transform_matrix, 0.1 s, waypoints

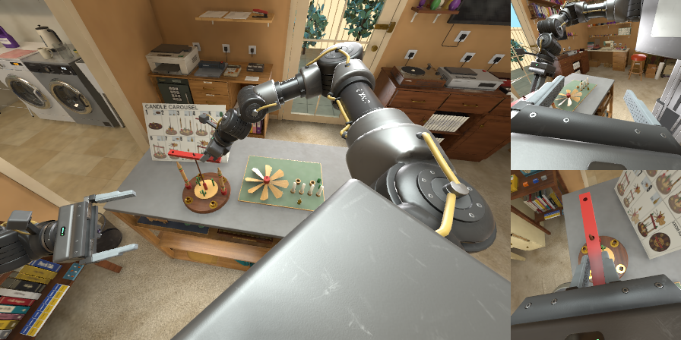R 605 -212 259, 49 41 -77, 64 -77 -1, 23. L 427 54 369, -37 -93 -7, -88 37 -29, 110. Base. Head -39 50. Camera 110 -49 753, 50 -41 -76, -64 -77 0
right matrix: 0.592 0.639 0.492 0.605 0.486 -0.770 0.414 -0.212 0.643 -0.005 -0.766 0.259; gripper: 0.023
left matrix: -0.292 -0.884 -0.366 0.427 0.043 0.370 -0.928 0.054 0.955 -0.287 -0.070 0.369; gripper: 0.110
base: 0.000 0.000 0.000
head: -0.689 0.870

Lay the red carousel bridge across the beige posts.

right matrix: 0.585 0.649 0.486 0.605 0.492 -0.760 0.424 -0.212 0.645 -0.009 -0.765 0.253; gripper: 0.014
head: -0.686 0.870
